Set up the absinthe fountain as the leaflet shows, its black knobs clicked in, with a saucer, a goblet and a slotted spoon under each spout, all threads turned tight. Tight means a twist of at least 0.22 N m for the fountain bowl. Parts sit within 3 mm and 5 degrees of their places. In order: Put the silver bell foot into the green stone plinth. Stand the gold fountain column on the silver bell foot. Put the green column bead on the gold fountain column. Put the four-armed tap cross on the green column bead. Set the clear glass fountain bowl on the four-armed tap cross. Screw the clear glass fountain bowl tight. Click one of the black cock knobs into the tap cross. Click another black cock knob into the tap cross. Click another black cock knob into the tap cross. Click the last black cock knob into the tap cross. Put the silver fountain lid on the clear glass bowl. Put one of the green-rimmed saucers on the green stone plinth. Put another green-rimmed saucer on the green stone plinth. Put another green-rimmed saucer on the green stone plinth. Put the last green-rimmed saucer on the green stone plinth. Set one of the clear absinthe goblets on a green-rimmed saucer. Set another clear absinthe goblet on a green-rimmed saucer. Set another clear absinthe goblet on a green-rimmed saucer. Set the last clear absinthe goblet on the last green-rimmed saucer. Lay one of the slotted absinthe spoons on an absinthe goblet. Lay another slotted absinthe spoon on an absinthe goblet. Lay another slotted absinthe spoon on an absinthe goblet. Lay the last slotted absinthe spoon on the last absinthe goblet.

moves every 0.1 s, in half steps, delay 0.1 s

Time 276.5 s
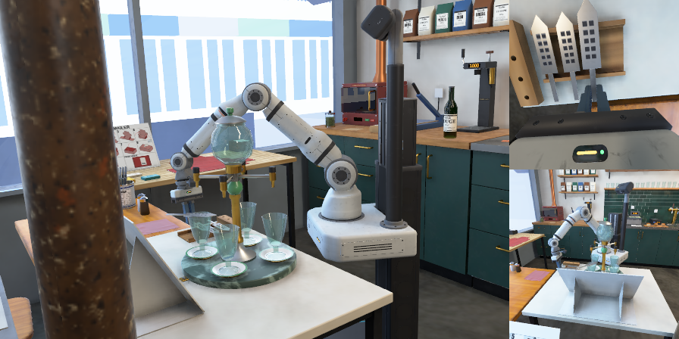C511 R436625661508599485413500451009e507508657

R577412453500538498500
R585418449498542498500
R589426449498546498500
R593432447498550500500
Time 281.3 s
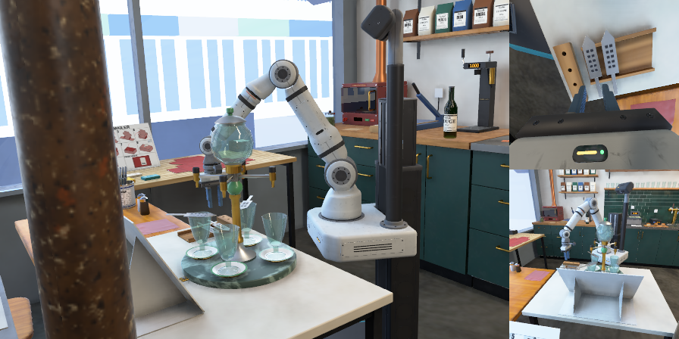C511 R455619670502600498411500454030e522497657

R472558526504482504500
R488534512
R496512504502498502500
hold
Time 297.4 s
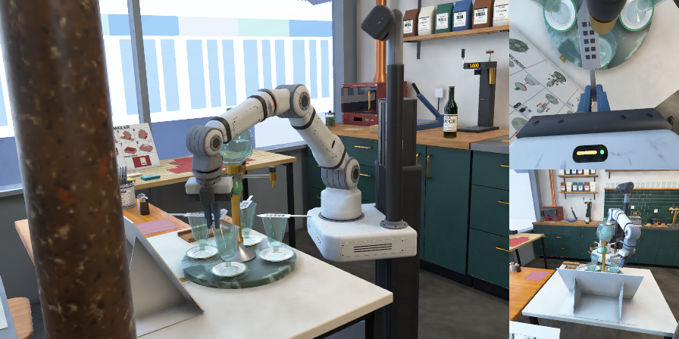C511 R468592531503598518599500483009e526515591

R506510496
hold
hold
hold
R500514502
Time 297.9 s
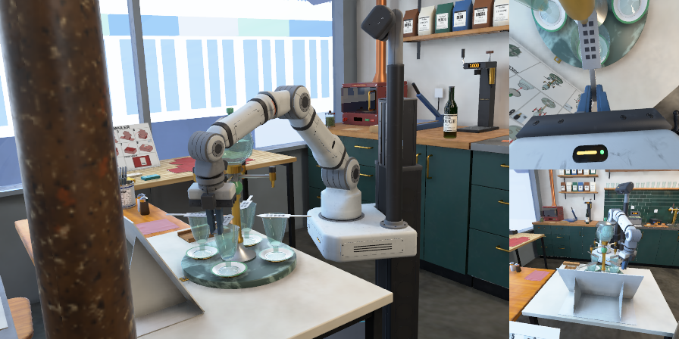C511 R469594530504599517598500478009e526516590

R500526502
R500530502
R498520500
hold
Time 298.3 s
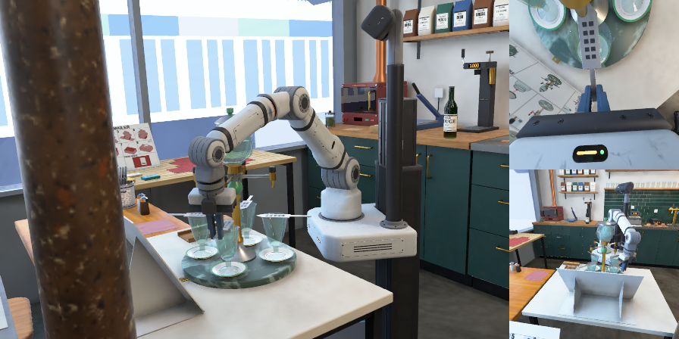C511 R469599530504598517598500479009e526517590

R500502500
hold
hold
hold
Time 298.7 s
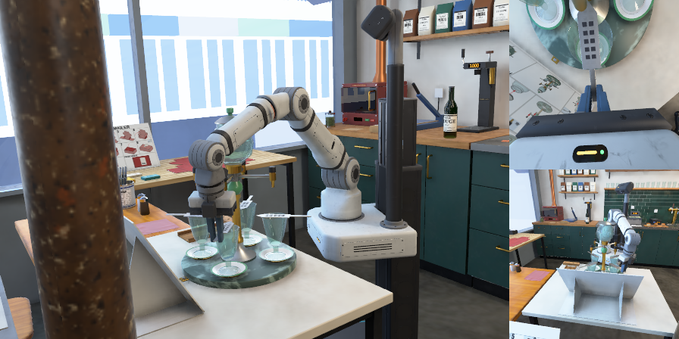C511 R469600530504599517598500479009e525517590

R500498500500500500521
hold
hold
R500500500
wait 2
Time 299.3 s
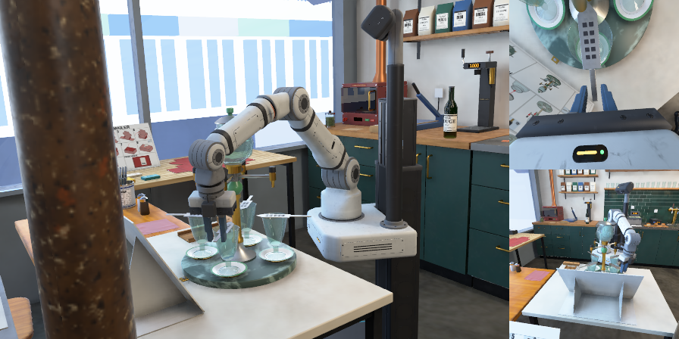C511 R469600530504599517598500479030e525517589

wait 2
R500476500
R502450500500500500527
R510428498
R518424494500500500540
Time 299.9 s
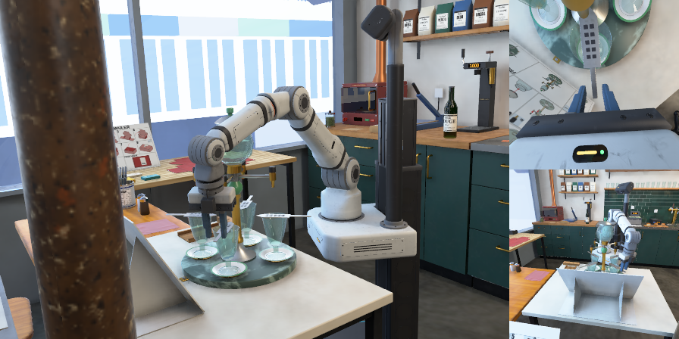C511 R469593530504599517598500479032e527515591

R526436488
R530454484
R522478490
R508492496
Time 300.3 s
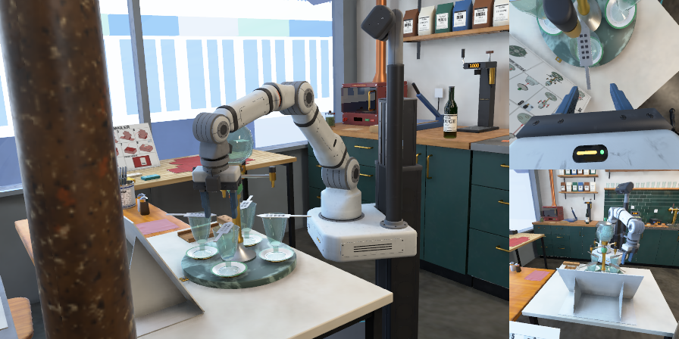C511 R474583528503599517598500479064e530513591

hold
hold
hold
hold
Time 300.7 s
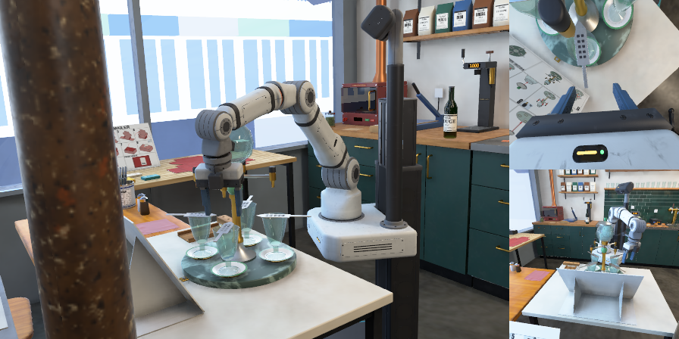C511 R475582528504599517598500479070e530513591

hold
hold
hold
hold
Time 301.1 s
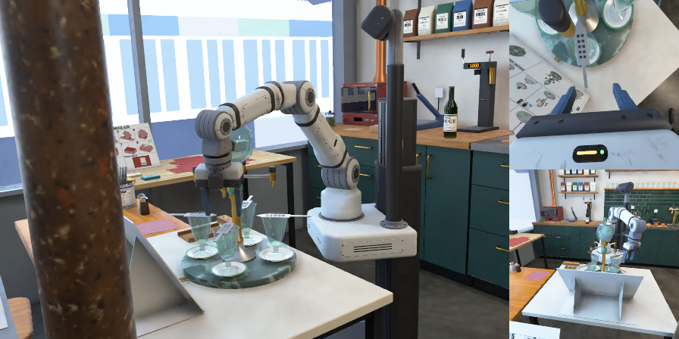C511 R475582528504599517598500479070e530513591

hold
hold
hold
hold
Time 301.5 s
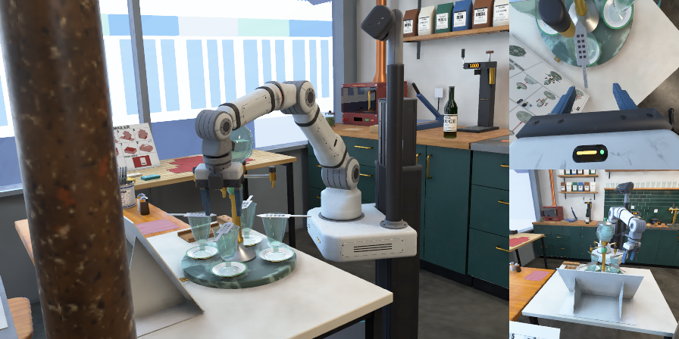C511 R475582528504599517598500479070e530513591

done
